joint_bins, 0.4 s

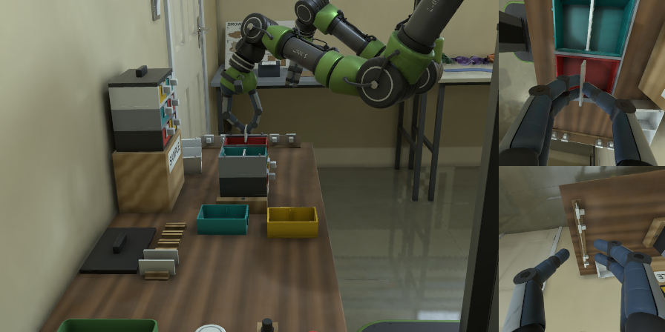R joints 26 -6 130 -30 -93 -120, 410 -426 216, 25 0 -97, 2 100 1, 36, tips 0 -27 146, 12 26 146, -12 26 146. L joints -39 24 86 -22 -84 -146, 531 -91 167, -12 6 -99, 99 -1 -12, 0, tips 0 7 144, 12 -8 146, -12 -7 146. Torso joints 667. Base. Camera 440 1188 542, 6 -94 -35, -100 -6 -3

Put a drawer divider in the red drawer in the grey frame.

128 128 128 128 128 128 72 128 128 128 128 128 128 128 128 128 130 126 128 133 133 128 0 128 129 129 128 128 128 128 128 128 128 128 128 128
